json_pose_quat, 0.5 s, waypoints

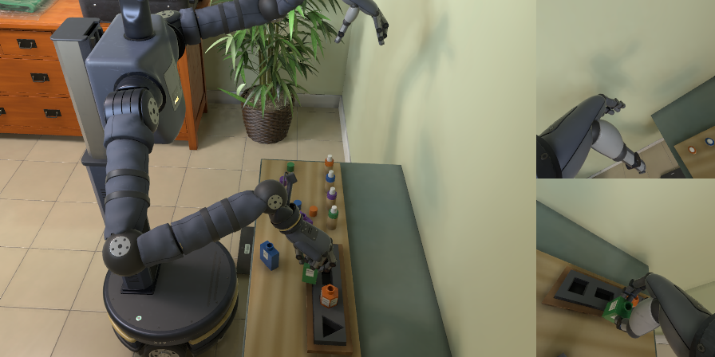R 499 -431 125, -1 0 -100, 96 -28 -1, 29, tips 15 24 124, 24 68 125, 6 69 125, -9 41 57, -21 41 52. L 625 76 450, 0 0 -100, -100 0 0, 96, tips 15 12 123, 21 -106 124, 4 -106 125, -13 -107 122, -28 -104 102. Base. Camera 399 -1105 985, -1 75 -66, 100 3 2
{"right": {"position": [0.499, -0.431, 0.125], "rotation": [0.000, -0.799, -0.601, 0.004], "gripper": 0.029, "thumb": [0.015, 0.024, 0.124], "index": [0.024, 0.068, 0.125], "middle": [0.006, 0.069, 0.125], "ring": [-0.009, 0.041, 0.057], "little": [-0.021, 0.041, 0.052]}, "left": {"position": [0.625, 0.076, 0.450], "rotation": [0.000, -0.707, 0.707, 0.000], "gripper": 0.096, "thumb": [0.015, 0.012, 0.123], "index": [0.021, -0.106, 0.124], "middle": [0.004, -0.106, 0.125], "ring": [-0.013, -0.107, 0.122], "little": [-0.028, -0.104, 0.102]}, "base": [0.000, 0.000, 0.000]}

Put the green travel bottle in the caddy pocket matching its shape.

{"right": {"position": [0.540, -0.345, 0.121], "rotation": [0.001, -0.719, -0.695, 0.000], "gripper": 0.014, "thumb": [0.016, 0.034, 0.122], "index": [0.023, 0.061, 0.124], "middle": [0.006, 0.064, 0.124], "ring": [-0.010, 0.043, 0.056]}}
